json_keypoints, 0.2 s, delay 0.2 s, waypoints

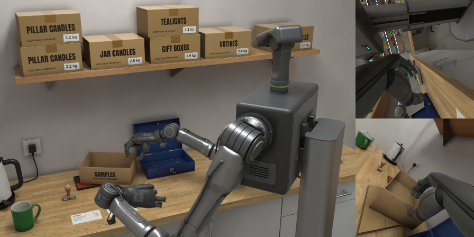R 838 -189 131, 45 10 -89, 81 38 45, 36, tips 18 29 148, 28 83 149, 7 82 149, -12 47 79, -26 46 70. L 521 139 135, 33 -81 -48, 93 38 0, 61, tips 18 -16 148, 28 -95 149, 7 -96 149, -11 -48 78, -26 -46 71. Camera -350 1379 1029, 48 -81 -34, -86 -50 -1
{"right": {"points": [784.3, -200.9, 237.6, 815.0, -199.9, 118.3, 860.5, -178.5, 143.4], "thumb": [17.7, 28.5, 148.4], "index": [28.0, 82.7, 149.1], "middle": [7.3, 82.4, 149.0], "ring": [-11.6, 47.5, 78.8], "little": [-25.6, 46.1, 70.5]}, "left": {"points": [481.3, 236.3, 192.4, 558.6, 154.3, 134.5, 483.3, 123.6, 134.5], "thumb": [17.7, -16.2, 148.0], "index": [28.0, -95.2, 149.1], "middle": [7.5, -95.6, 149.3], "ring": [-11.4, -47.6, 78.4], "little": [-25.6, -46.3, 70.7]}}

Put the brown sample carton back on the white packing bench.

{"right": {"points": [783.1, -201.5, 199.2, 813.9, -200.4, 79.9, 859.5, -179.1, 105.1], "thumb": [17.9, 28.4, 148.4], "index": [28.2, 81.8, 148.9], "middle": [7.3, 82.8, 149.5], "ring": [-11.7, 47.4, 79.1], "little": [-25.4, 46.1, 70.5]}, "left": {"points": [482.6, 236.6, 192.4, 559.2, 153.9, 134.6, 484.0, 124.1, 134.2], "thumb": [17.8, -16.2, 148.0], "index": [27.9, -95.2, 149.1], "middle": [7.8, -95.1, 149.3], "ring": [-11.5, -47.7, 78.5], "little": [-25.2, -46.8, 70.6]}}
